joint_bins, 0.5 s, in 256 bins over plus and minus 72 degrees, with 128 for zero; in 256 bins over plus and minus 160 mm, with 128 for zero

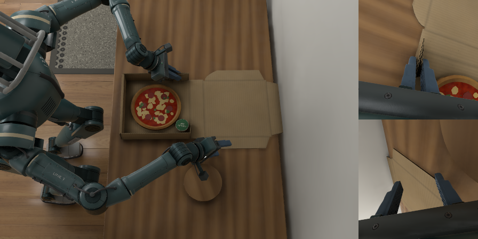R joints 90 35 -92 68 -100 39 104, 723 -174 50, 70 33 -64, -58 -26 -77, 58. L joints 88 37 -87 108 -132 78 81, 567 121 42, 68 -1 -73, 7 -99 8, 10. Torso joints 259. Base. Camera 571 -727 1586, 0 40 -92, 100 0 0

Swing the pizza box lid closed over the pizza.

126 120 130 115 135 130 119 136 124 134 131 131 127 120 138 0 129 128 128 128
